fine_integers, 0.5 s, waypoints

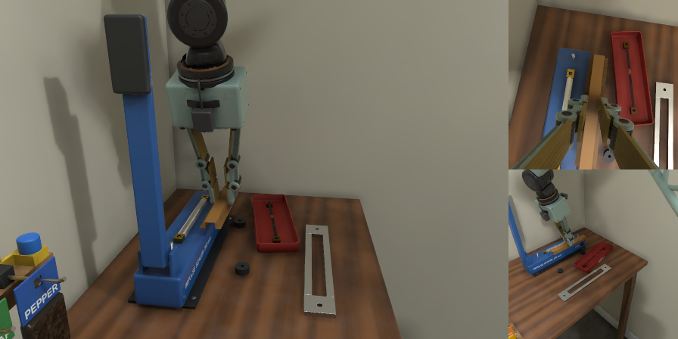R 853 -246 114, -2 -31 -95, -100 1 2, 20. Camera 692 451 400, 13 -94 -32, -99 -14 1
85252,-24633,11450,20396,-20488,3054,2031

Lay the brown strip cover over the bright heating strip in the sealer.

90478,-22159,11237,20453,-20538,3216,1666
